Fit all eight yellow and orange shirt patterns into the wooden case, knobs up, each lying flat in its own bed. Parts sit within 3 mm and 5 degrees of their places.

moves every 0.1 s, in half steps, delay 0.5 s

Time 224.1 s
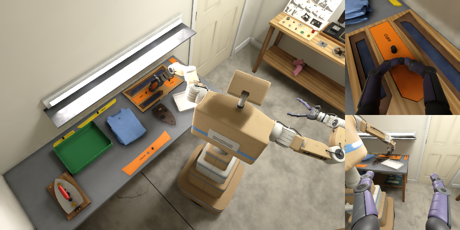C559 R696836471421517560561504579126t500426646i500574647e718818379 L452911563427565479473501596010t500511646i500485646e529833536

L463458470500520498500i500501500
L442458457502530500500
L432464451502534500500
L425470448502538500500
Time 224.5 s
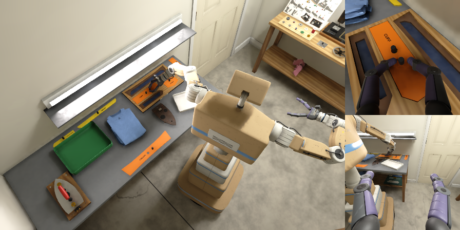C559 R696836471421517560561504579126t500426646i500574647e718819379 L452910563427565479474501596034t500525646i500474646e531833537

L425478448502538500500
L425480450502536500500
L425482450500536498500
L436484453500534498500
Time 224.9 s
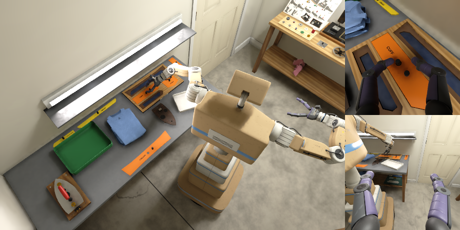C559 R696836471421517560561504579126t500426646i500574647e718818379 L442902556425566492490501599038t500528646i500473646e539837534

L461490472502520500500
L485496489502508500500
hold
hold
